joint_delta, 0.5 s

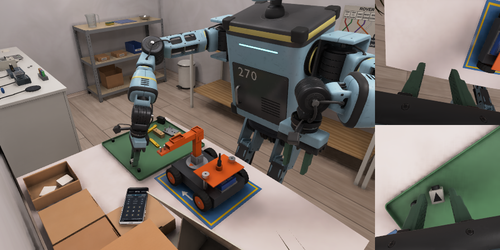R joints 101 28 -125 79 -101 51 80, 561 -234 834, 23 -9 -97, -35 -94 0, 38. L joints 104 72 -88 125 92 -93 51, 362 336 1048, 0 0 -100, -2 -100 0, 42. Torso joints 496. Base. Camera 945 579 1517, -55 -66 -51, -76 65 -2

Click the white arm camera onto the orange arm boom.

R491497500490498494498462 B500500500
